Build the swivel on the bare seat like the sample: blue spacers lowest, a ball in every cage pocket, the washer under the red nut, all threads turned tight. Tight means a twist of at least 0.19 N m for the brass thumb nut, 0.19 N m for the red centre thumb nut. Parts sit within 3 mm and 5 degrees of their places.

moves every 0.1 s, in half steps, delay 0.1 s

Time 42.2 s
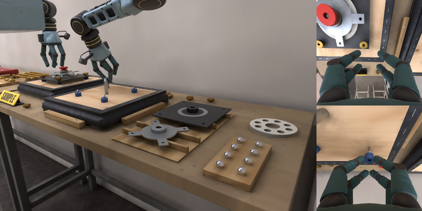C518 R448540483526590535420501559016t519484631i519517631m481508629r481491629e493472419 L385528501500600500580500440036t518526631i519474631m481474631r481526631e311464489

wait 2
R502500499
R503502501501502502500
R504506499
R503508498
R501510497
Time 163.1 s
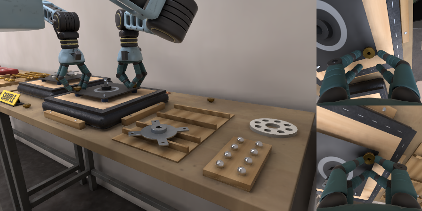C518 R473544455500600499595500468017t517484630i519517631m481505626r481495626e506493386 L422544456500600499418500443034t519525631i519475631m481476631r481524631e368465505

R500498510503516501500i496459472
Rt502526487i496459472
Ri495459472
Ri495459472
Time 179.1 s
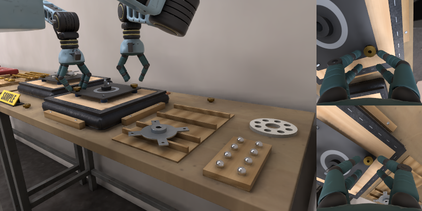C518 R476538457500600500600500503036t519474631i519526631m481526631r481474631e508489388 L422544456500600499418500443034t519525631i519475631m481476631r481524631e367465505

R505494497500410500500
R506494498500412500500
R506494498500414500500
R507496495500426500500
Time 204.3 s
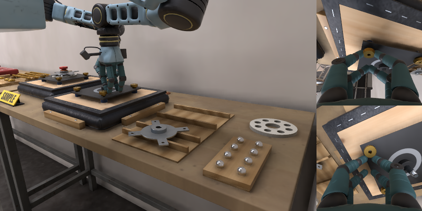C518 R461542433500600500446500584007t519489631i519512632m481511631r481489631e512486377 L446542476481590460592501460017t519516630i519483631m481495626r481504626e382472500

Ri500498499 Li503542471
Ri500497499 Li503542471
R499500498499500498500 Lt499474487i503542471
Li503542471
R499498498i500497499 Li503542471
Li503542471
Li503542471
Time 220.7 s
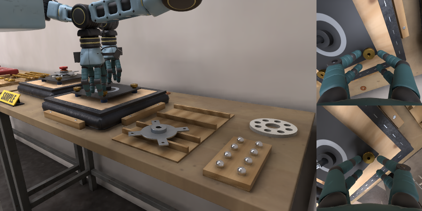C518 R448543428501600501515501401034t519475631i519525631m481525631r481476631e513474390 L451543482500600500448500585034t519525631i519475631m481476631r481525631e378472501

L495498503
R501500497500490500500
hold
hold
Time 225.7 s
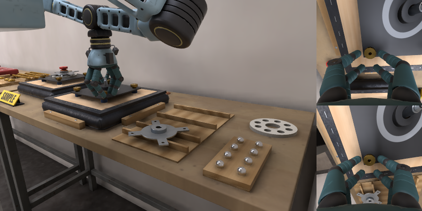C518 R457544426500600500566500575035t518475631i519526631m481520630r481480630e509493371 L443544483501600500443500418035t519526631i519475631m481481629r481519629e374462504

R504500519500372500500i500499500 L497500478500364500500m500497501r500503501
R498500518499372498500 L502500479500364500500t500499500
R495500518499374498500r500499500 L507498478500364500500m500499500
R491498518500374500500 L510498479499364498500m500499500
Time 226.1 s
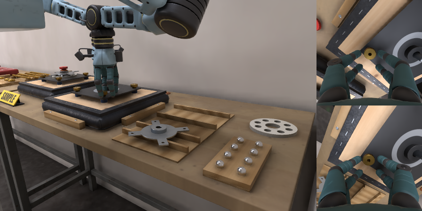C518 R458544430500600500481500598034t518475631i519525631m481524631r481476631e511489376 L443544479500600500536500407034t519525631i519475631m481476631r481524631e375464503

R487498516500374500500e506476533 L512500482499364498500
R485498513500372500500e504474534 L515500487499366498500r500501500
R482498510500372500500 L518500490500366500500
R480500506500372500500 L519498496500364500500
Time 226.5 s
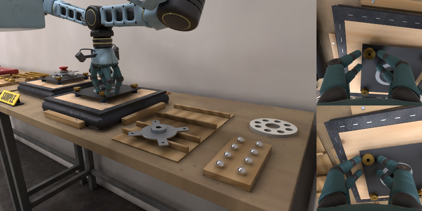C518 R456544433500600500422500562034t518475631i519525631m481524631r481476631e512485381 L445544476501600500590500456034t519525631i519475631m481476631r481524631e377466503

R480500502500374500500 L520498501500364500500
R479500498500374500500 L519500504500364500500e513510494
R478498496500374500500 L517498507500366500500e511506495
R479498490500374500500 L515498511499366498500e505508497
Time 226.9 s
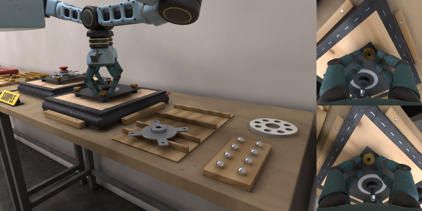C518 R453544434500600500401500487034t518475631i519525631m481524631r481476631e512482386 L449544476500600500592500539034t519525631i519475631m481476631r481525631e379469501

R482498488500374500500 L511498516499364498500e503508498
R484498484500372500500 L507500517500364500500e499510498
R487500482502372499500 L504500519500364500500
R491500480500374500500 L499500520500366500500
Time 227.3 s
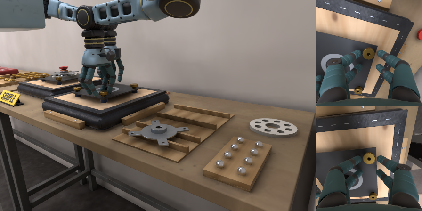C518 R449544432500600500449500414034t518475631i519525631m481524631r481476631e512477390 L451544479500600500520500598034t519525631i519475631m481476631r481525631e380471501

R497500478500374500500 L495498521500366500500
R500498478500374500500 L488500518500366500500
R504498481499380498500e508468502 L487498516502372499500
R503498486500418500500e502474503 L490498510500412500500
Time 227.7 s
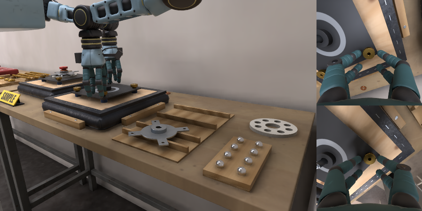C518 R449544429500600500517500401033t518475631i519525631m481524631r481476631e513474390 L451544483500600500448500586034t519525631i519475631m481476631r481525631e378472501

R500500493500460500500 L493498505500456500500
L497500499
L499500498
hold
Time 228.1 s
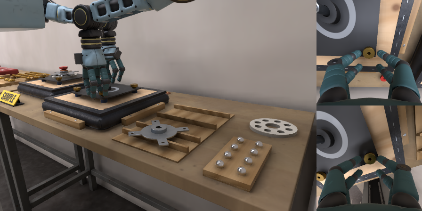C518 R449544427500600500551500414033t518475631i519525631m481524631r481476631e513470390 L450544484500600500419500559034t519525631i519475631m481476631r481525631e377473501

R499498498500502500500t500506500i500494500m500494500r500506500 L499498498500504500500t500494500i500506500m500506500r500494500
R498498501499516498500t500512500i500488500m500488500r500512500 L501498497500516500500t500488500i500512500m500512500r500488500
R497498502499536498500t500512500i500488500m500488500r500512500 L503498493500536500500t500488500i500512500
R496500508500570500500t500501499i500497499m500497499r500503499 L506500488500572500500t500498499i500503499m500502499r500498499
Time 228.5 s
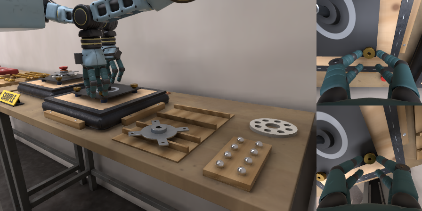C518 R449544427500600500549500413025t518480631i519521631m481520631r481480631e513470391 L450544484500600500421500562024t519520631i519479631m481480631r481521631e377473501

R496500515500600500500t500506496i500486494m500490495r500510495 L507500483500606500500t500493496i500513494m500509495r500491495
R500500517500620500500t500513493i500476488m500483490r500518490 L507500478500628500500t500486493i500524488m500519490r500481490
R501498519502626499500t500518492i500471485m500477487r500523487 L504500478500634500500t499482491i500529485m500524487r500476487
R505498518502628499500m500483490r500517490 L498498477500636500500m500518491r500482491e512484499
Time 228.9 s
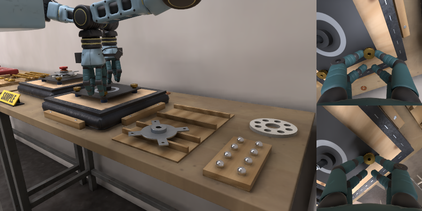C518 R449544429500600499496499400020t518482630i519518631m481508628r481492628e512474391 L451544481500600500468500595019t519517630i519482631m481491627r481509627e379472501

R509498516502626499500t501520492i500471486m500484492r500516492 L494498477500634500500t500481492i500530485m500516492r500484492
R512498514502626499500 L490498478500634500500
R514498510502628499500 L486498480500636500500
R516498506500628500500 L481498484500636500500
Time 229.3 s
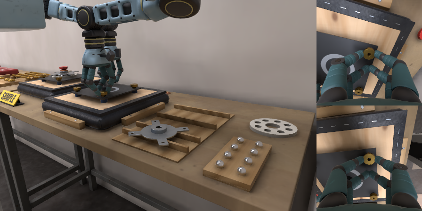C518 R450544433500600500425500434018t519483630i519518631m481505626r481495626e512479389 L451544478500600500550500586018t519517630i519483631m481495626r481505626e380470501

R518498502500628500500e501514480 L479498488500636500500
R518498497500628500500 L477498492500634500500
R517498493502628499500 L476498497500634500500
R515498490500626500500 L477498502500634500500
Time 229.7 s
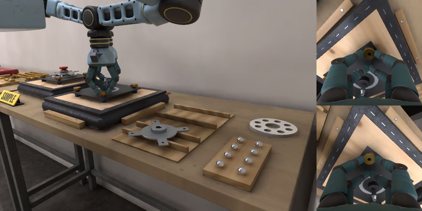C518 R454544434500600500400500509018t519483630i519518631m481505627r481495627e512483385 L448544475500600500598500518018t519517630i519483631m481495627r481505627e379468502

R513498486500626500500 L477498506500636500500e487484506
R510498483500626500500 L479498512500636500500e487480506
R509498482500628500500 L481498515500636500500
R504498481500628500500 L485498517500636500500
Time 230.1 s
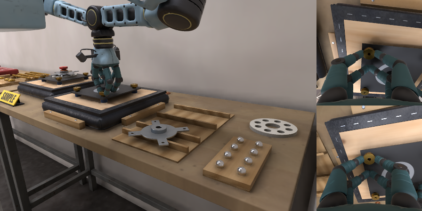C518 R457544432500600500437500578018t519483630i519518631m481505627r481495627e512486379 L444544476500600500578500438018t519517630i519483631m481495627r481505627e376465503

R500498478500628500500 L489498520500636500500
R495498479500626500500 L495498521500634500500
R492498478500626500500e491520480 L500498522500634500500
R489498481500628500500e490522482 L505498521499636498500
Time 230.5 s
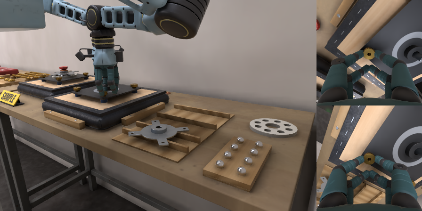C518 R458544428500600500513500599018t519483630i519518631m481505627r481495627e510490373 L442544480499600500504500400018t519517630i519483631m481495627r481505627e374463504

R484498484502628499500t499519492i501470485m500484491r500516491e488524486 L508498519499636498500
R481498486502628499500 L511498516502636499500
R480498489502628499500 L516498513502636499500
R478498493500628500500 L518498509500636500500
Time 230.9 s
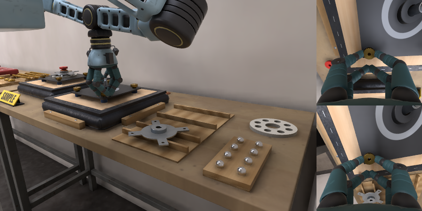C518 R456544425501600500581500559018t518483630i519518631m481505627r481495627e508495370 L444544483500600500427500431018t519517630i519483631m481495627r481505627e375462504

R478498496500620500500 L518498505500628500500
R484498499500582500500 L513498501500588500500
R492498498502540499500
hold
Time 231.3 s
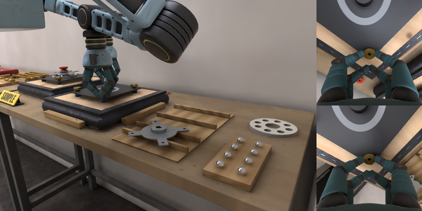C518 R453544424500600499600500491018t518483630i519518631m481505627r481495627e503502369 L447544485500600500400500501018t519517630i519483631m481495627r481505627e377462503

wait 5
L497496499
hold
hold
R502498499501484502500t501514494i500477489m500488493r500512493 L496496501500486500500t499485494i500523489m500512493r500488493
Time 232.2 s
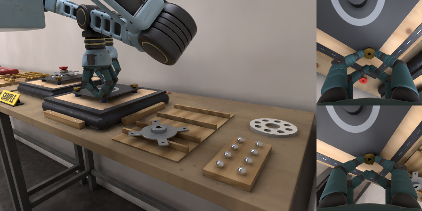C518 R453544424501600500599499486018t518483630i519518631m481505627r481495627e503502369 L447544485500600500400500506018t519517630i519483631m481495627r481505627e378462503

R504498499501464502500t500505498i500492497m500496498r500504498 L492496498500464500500t500495498i500508497m500504498r500496498e498492501
R510496500501430502500t500499500i500501500m500501500r500499500 L486496497500428500500t500501500i500499500m500499500r500501500
R514496503500400500500t499497500i500503500m500503500r500497500e526464506 L482498495500394500500t500503500i500497500m500497500r500503500
R516498506500382500500t500495500i500505500m500505500r500495500e528460509 L480498492499374498500t500505500i500495500m500495500r500505500
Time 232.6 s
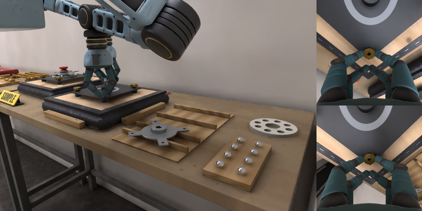C518 R455544425500600500597500525022t518481630i519520631m481507627r481493627e506498369 L445544484500600501406500467022t519519630i519481631m481493627r481507627e376461503

R516500509500374500500t500492500i500507500m500512502r500487502 L481498486499366498500t500507500i500493500m500488502r500512502
R514500513500372500500t501494500i500505500m500514503r500486503 L485498481500366500500t500508500i500495500m500486503r500513503
R512498514500372500500t500498501i500502500m500512503r500488503 L488500479500366500500t500503500i500498500m500488503r500512503
R509498516500374500500m500508502r500492502 L491500477500366500500m500492502r500508502
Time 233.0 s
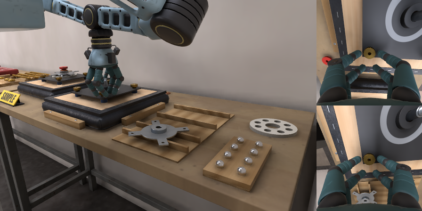C518 R457544426500600500558500581035t518474630i519525631m481518629r481482629e509493371 L443543482500600500452500412035t519526630i519475631m481482629r481518629e374462504

R505498518500374500500 L496500476499364498500t500498501m500495502
R498500518500372500500m500503501r500497501 L501498477499364498500m500497501r500503501e508508497
R494498519500372500500 L505498479500364500500e514506495
R491498518500372500500 L508498480500366500500e514508495
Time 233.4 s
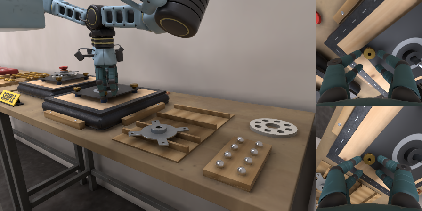C518 R458544430500600500472500596033t518476631i519525631m481524631r481476631e511488376 L443544478500600500545500411034t519525631i519475631m481476631r481524631e375464503

R490498517500374500500 L512500482500366500500m500499500e515512494
R485500513500374500500 L515500487500366500500e517514493
R482498510502374499500 L519498492500364500500e517512493
R480498506502372499500 L519498496500364500500
